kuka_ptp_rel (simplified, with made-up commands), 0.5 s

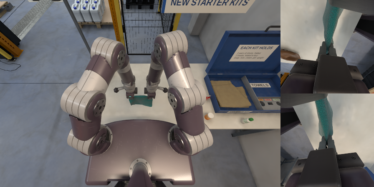R joints -21 47 3 123 1 7 -70, 366 -70 1025, 0 0 -100, 100 0 0, 9. L joints -22 31 33 105 1 11 -69, 369 66 1025, 1 -1 -100, -100 1 -1, 12. Torso joints 908. Base. Head 0 62. Camera 7 4 1764, 47 0 -88, 0 -100 0

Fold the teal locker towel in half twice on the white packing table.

R: PTP_REL {A1 -0.08, A2 0.12, A3 -0.05, A4 -0.19, A5 -0.12, A6 0.15, A7 0.20}
R: GRIP(5.1)
L: PTP_REL {A1 -0.01, A2 0.19, A3 -0.03, A4 -0.16, A5 -0.82, A6 0.14, A7 0.79}
L: GRIP(6.6)
SET_base({forward 7.5, left -60.5, turn_left 0.00})
